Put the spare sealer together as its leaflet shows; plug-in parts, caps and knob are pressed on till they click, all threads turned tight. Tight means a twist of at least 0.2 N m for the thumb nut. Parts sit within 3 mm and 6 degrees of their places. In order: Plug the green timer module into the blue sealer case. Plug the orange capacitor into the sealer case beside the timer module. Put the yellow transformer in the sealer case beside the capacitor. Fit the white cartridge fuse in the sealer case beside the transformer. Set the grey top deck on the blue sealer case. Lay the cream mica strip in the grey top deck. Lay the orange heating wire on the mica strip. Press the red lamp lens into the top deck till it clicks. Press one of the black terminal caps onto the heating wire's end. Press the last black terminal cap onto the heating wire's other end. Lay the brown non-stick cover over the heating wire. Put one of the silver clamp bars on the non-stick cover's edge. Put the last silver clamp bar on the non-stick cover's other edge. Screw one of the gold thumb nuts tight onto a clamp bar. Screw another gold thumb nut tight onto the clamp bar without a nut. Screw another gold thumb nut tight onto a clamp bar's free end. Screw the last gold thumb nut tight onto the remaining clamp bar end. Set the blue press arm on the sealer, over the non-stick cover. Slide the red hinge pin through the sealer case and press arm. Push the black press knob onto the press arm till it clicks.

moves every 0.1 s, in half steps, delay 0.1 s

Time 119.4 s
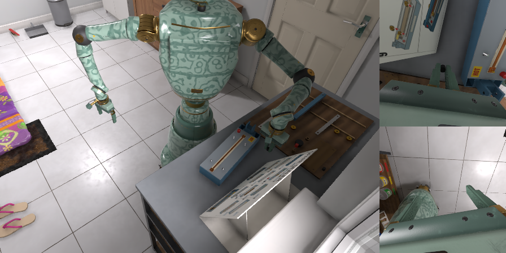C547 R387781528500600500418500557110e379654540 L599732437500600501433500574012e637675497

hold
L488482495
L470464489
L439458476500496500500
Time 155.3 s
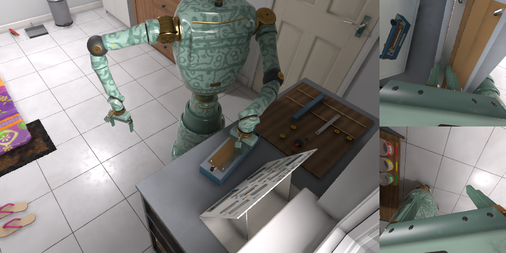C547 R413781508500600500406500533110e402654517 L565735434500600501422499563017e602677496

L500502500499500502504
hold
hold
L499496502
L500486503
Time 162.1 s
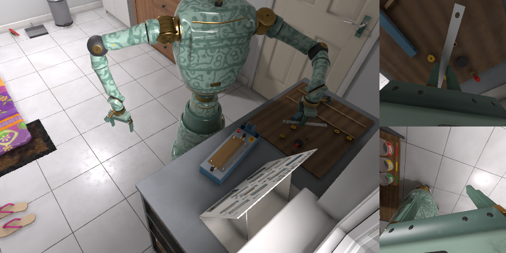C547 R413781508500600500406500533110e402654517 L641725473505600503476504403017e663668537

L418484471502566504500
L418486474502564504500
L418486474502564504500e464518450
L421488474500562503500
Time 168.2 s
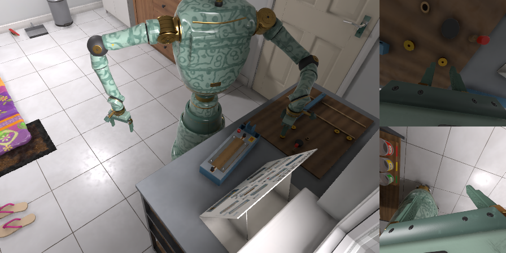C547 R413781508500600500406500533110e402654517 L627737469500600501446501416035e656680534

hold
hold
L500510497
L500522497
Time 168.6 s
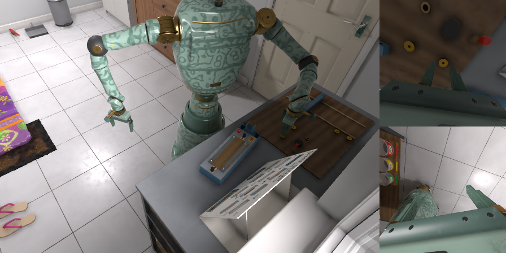C547 R413781508500600500406500533110e402654517 L627738469500600501446501416035e655680534

L498532499
L500534500
L500526500
L502518501
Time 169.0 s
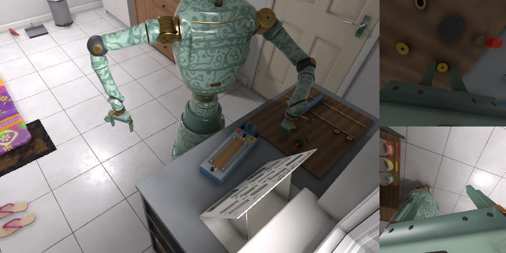C547 R413781508500600500406500533110e402654517 L626745469500600502446501416035e654683534

hold
hold
hold
L499500502498500499465
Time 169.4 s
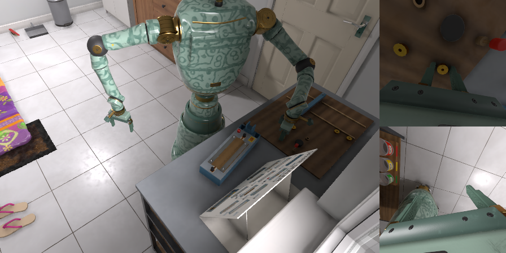C547 R413781508500600500406500533110e402654517 L627746469500600501446501416035e653684535

hold
hold
L500500500
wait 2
L500488500
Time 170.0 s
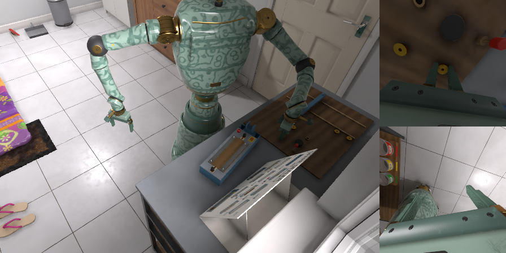C547 R413781508500600500406500533110e402654517 L626746469500600501446501416023e653684535

L497474500
L481454498500498500500
L459440493
L429432486502496501500
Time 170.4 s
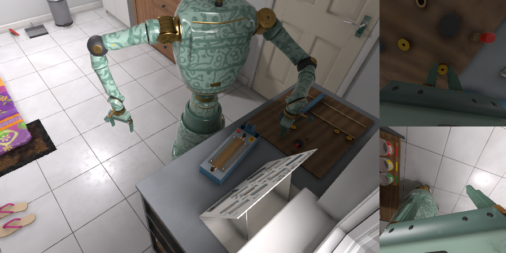C547 R413781508500600500406500533110e402654517 L622737468500600500446501416023e654681532

L404430481502494501500
L390436479500492500500e459482427
L384444477500490500500e447482423
L380454476500490500500e437478419
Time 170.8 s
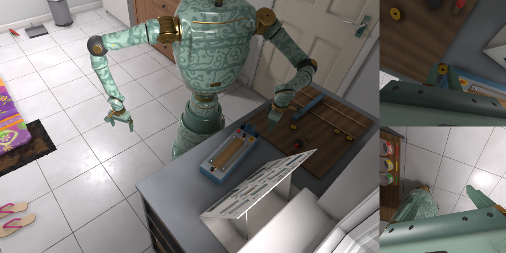C547 R413781508500600500406500533110e402654517 L600724463501600501451501413023e646676517

L377462476500492500500e427476422
L373474475500492500500e416482429
L378490478499492502500e412492440
L394512480499494502500e417508460
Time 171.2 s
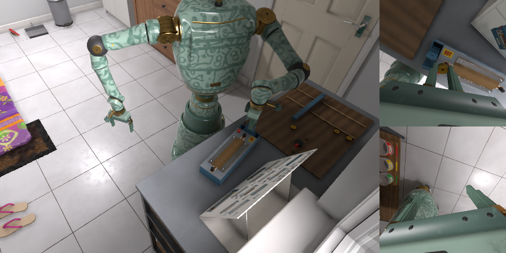C547 R413781508500600500406500533110e402654517 L573718458502600501457502410023e628672501

L422532485499496502500
L455542492
L480544496
L496530499
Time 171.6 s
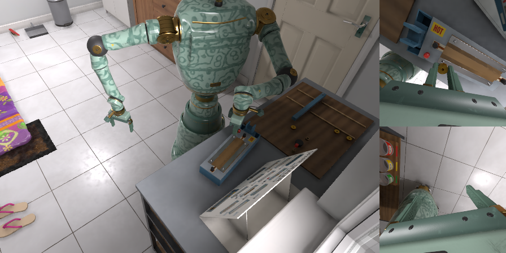C547 R413781508500600500406500533110e402654517 L562726455501600501459502409023e618677499

L499512502
L502502501
hold
hold
hold
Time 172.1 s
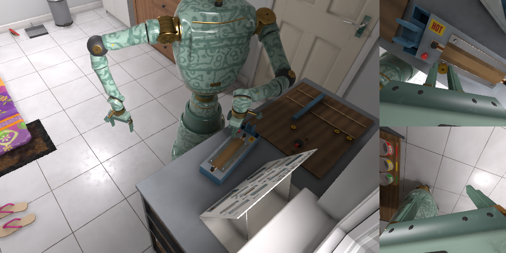C547 R413781508500600500406500533110e402654517 L561728455501600501459501409023e617678500

L503506500500498500500
L503512500
L502512501
L502508501
L502506501
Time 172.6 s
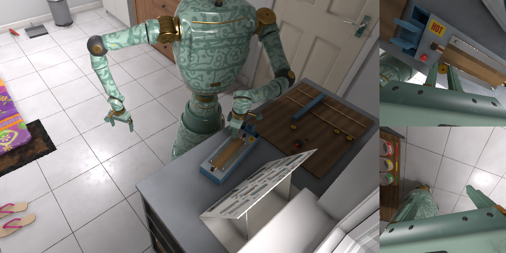C547 R413781508500600500406500533110e402654517 L562730455501600501459501409023e617679500

L503506500
L503506500
L500506500
L502506501
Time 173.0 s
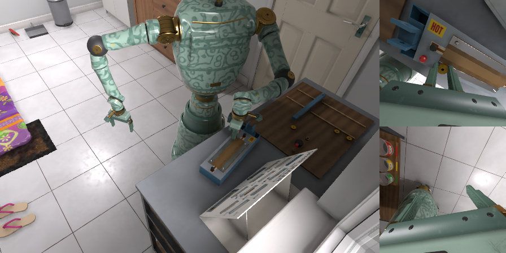C547 R413781508500600500406500533110e402654517 L562732455500600501459501409023e617680501

L502502501
hold
hold
L502502501500546500500
L502502501500594500500e496516507
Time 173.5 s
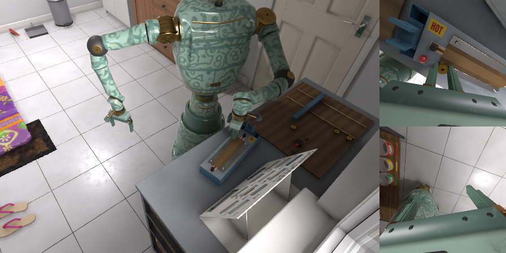C547 R413781508500600500406500533110e402654517 L562732455501600501448501415023e617680501

L502502501500614500500
L502502501500616500500
L502502501500616497500
L502502501500616497500e492512506
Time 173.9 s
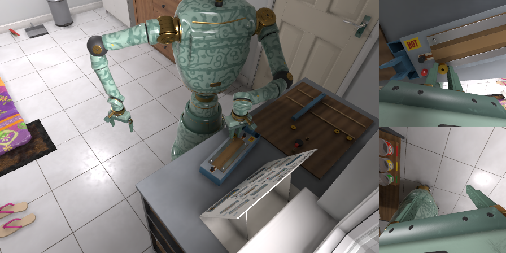C547 R413781508500600500406500533110e402654517 L562732455500600500401501483023e616683502

L503502503501614498500
L504502501501616498500
L504502501501616498500
L504502501500616497500e493512505
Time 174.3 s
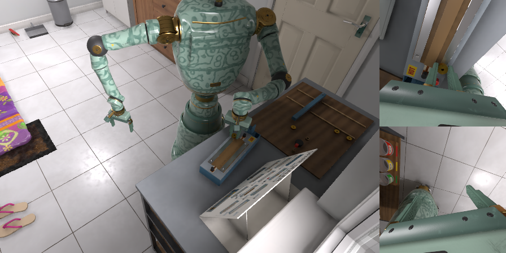C547 R412781508500600500406500533110e402654517 L562732455500600500423500564023e615685503

L504502501500614497500
L504502501501616496500
L504502501500616497500
L506502499500616497500e492512506
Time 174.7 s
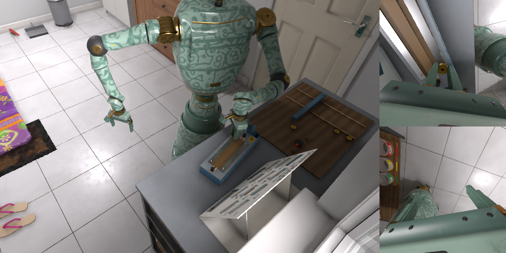C547 R413781508500600500406500533110e402654517 L561732455500600501497499600023e614686504

L506502499500616497500
L506502499500614497500
L506502499500616497500
L506502499500616497500e495510506
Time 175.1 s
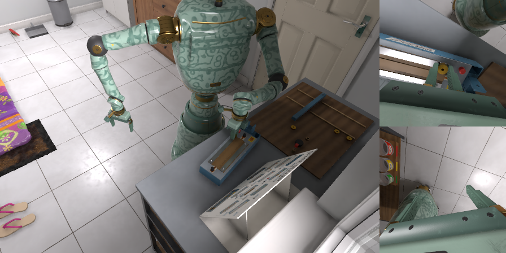C547 R413781508500600500406500533110e402654517 L561732456500600501574499567023e613688505

L504502498500614497500
L504502498500616497500
L504502498500616497500
L504502498500614497500e495508506
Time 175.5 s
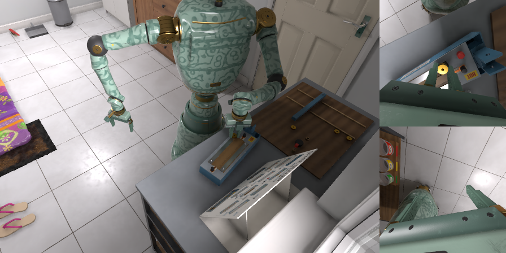C547 R413781508500600500406500533110e402654517 L562732456500600501599500488023e612689505

L504502498500616497500
L504502498500614497500
L504502498500614497500
L503502500500610497500e492510506
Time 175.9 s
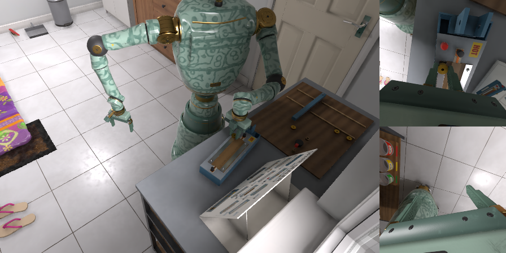C547 R413781508500600500406500533110e402654517 L562732456500600501556500417023e611690506

L503502500498584499500
L503504500500550500510
L503504500500524500509
hold
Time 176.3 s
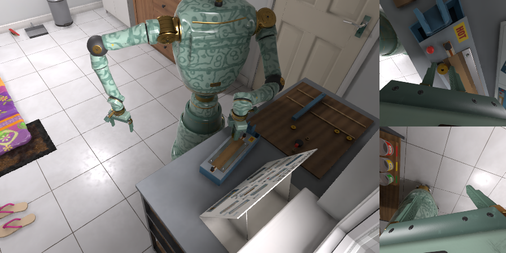C547 R413781508500600500406500533110e402654517 L562733455500600501515501401032e610692507

L500498500
L500498500500492500500
L500498500500452500500
L500500500500406500500
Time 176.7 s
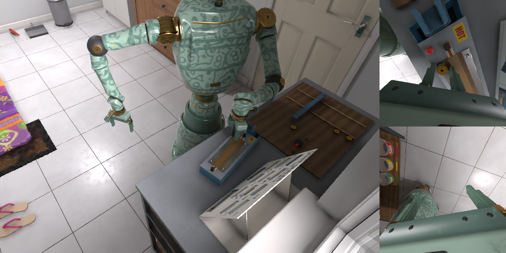C547 R413781508500600500406500533110e402654517 L562733455500600501529501404032e610691506

L502500501500384500500e504496498
L502498501499382502500
L499498502497380500500
L499498502500380500500
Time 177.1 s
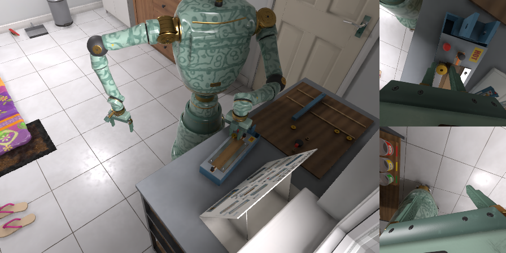C547 R413781508500600500406500533110e402654517 L562733455501600500592500462032e612690506

L500500500500382500500e501496498
L500500500499382502500
L499498502499382502500
L500498500500380500500
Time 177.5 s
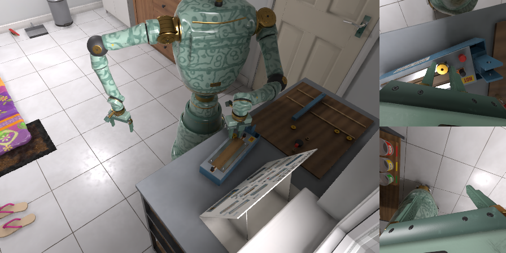C547 R413781508500600500406500533110e402654517 L562733455500600500588500547032e613689505

L501500498500380500500e503496497
L502500501499380502500
L500498503499382502500
L500498500500382500500
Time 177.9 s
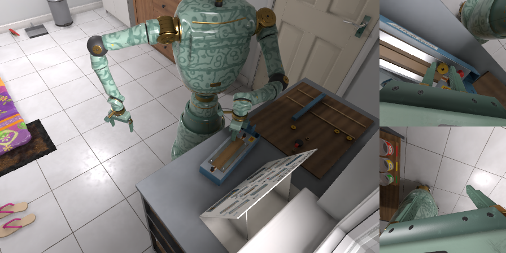C547 R413781508500600500406500533110e402654517 L562733455501600500518500598032e614687504

L500500500502380501500e501494496
L499500502499382502500
L500500503499382502500
L500498500499382502500
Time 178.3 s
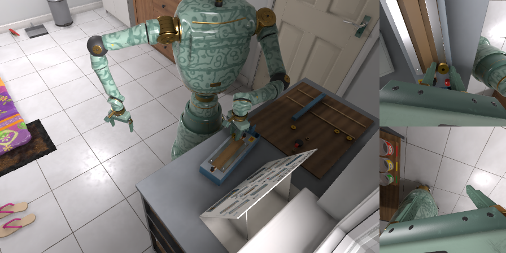C547 R413781508500600500406500533110e402654517 L562733455501600500434501575032e615686503

L500498500500382500500e503494497
L500500500502382501500
L500500500500382503500
L502498501499382502500
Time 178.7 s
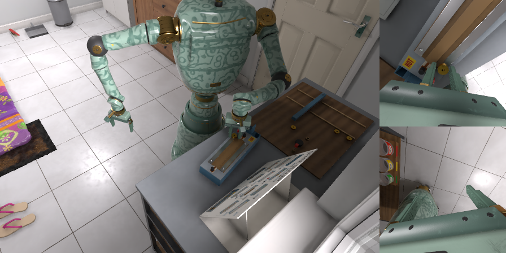C547 R413781508500600500406500533110e402654517 L562733455501600501400501496032e616684502

L502498501499382502500e504494498
L499498502499386502500
L499498502500416500500
L500498500500448500468
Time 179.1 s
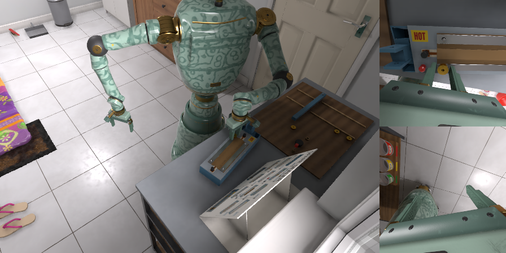C547 R413781508500600500406500533110e402654517 L562732455501600500432501427032e617682502

L500498500500476500500
hold
hold
hold
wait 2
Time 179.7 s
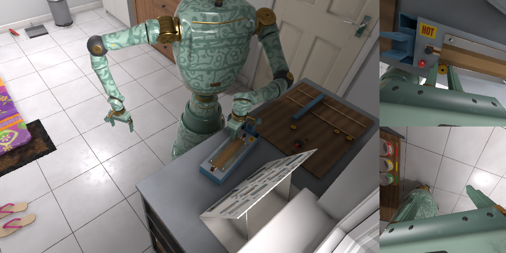C547 R413781508500600500406500533110e402654517 L562732455501600501440501420023e617682501

hold
L502496501
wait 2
L502496501500546500500
L502496501500592500500e496510505
L502496501500610500500
L502496501501612498500
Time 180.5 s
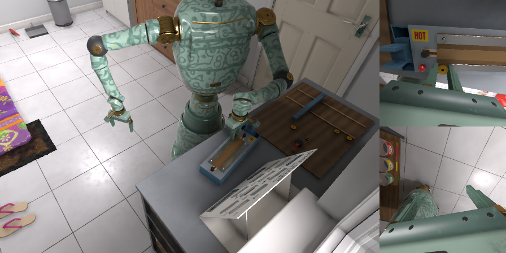C547 R413781508500600500406500533110e402654517 L562732455501600500412501452023e616683502

L503496503501612498500
L503496503501610498500e495510506
L503496503501610498500
L503496503500612497500
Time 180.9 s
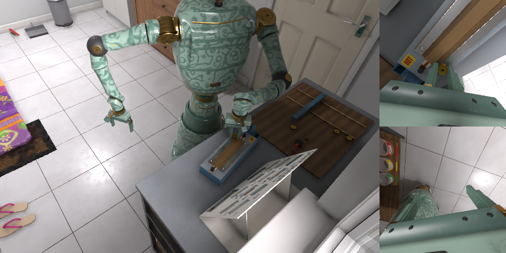C547 R412781508500600500406500533110e402654517 L562733455500600500405500532023e615685503

L506496502500610497500
L506496502500612497500e495508503
L506496502500610497500
L506496502500610497500
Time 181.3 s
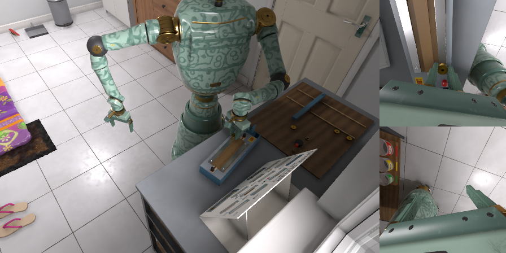C547 R412781508500600500406500533110e402654517 L561733455500600500459500591023e614687504

L507496501500612497500
L506496499500610497500e493506502
L506496499500608497500
L506496499498610496500
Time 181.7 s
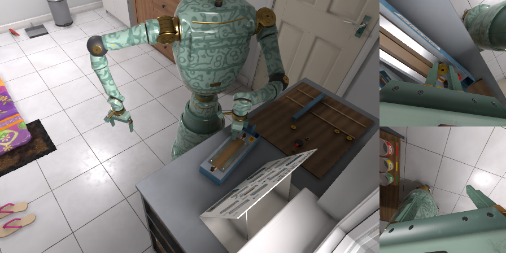C547 R413781508500600500406500533110e402654517 L561733456499600501540499592023e613688505

L506496499498610496500e495506503
L506496499500610497500
L506496499500612497500
L506496499500610497500
